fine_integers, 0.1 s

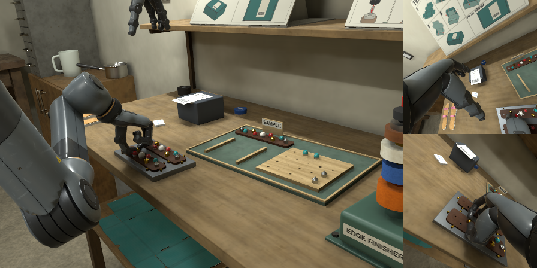R 514 -101 20, 5 -2 -100, 95 -32 5, 0, tips 16 34 107, 25 56 109, 6 45 63, -14 43 57. L 618 -94 323, 0 0 -100, -100 0 0, 96, tips 17 13 122, 29 -106 123, 6 -107 125, -18 -107 121. Camera -114 -773 392, 75 56 -35, 57 -82 -8
51437,-10078,2038,25165,18135,445,36,1598,3352,10712,2476,5609,10892,560,4465,6343,-1354,4274,5683,61793,-9384,32336,-22214,22213,0,9600,1684,1264,12196,2906,-10598,12349,560,-10690,12459,-1799,-10703,12099

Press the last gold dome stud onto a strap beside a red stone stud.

51451,-10078,2174,25163,18134,419,313,1598,3098,10711,2475,5695,10886,560,4474,6346,-1356,4270,5692,61853,-9387,32325,-22216,22213,3,9600,1684,1264,12196,2906,-10598,12349,560,-10690,12459,-1799,-10703,12099
